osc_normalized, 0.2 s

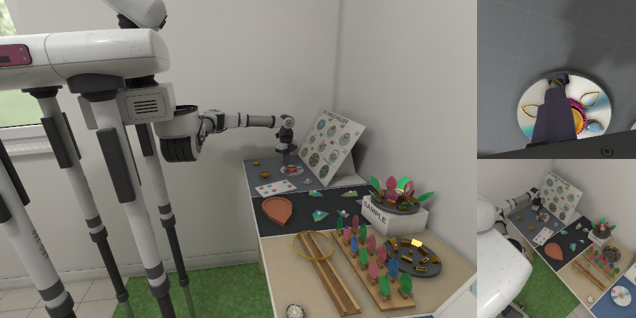R 724 381 33, 0 0 -100, 92 38 0, 0. Base. Camera 299 -702 546, 14 91 -38, 98 -19 -9

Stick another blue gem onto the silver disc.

[0.000, 0.000, -0.009, 0.000, 0.000, 0.000, 1.00, 0.000, 0.000, 0.000]
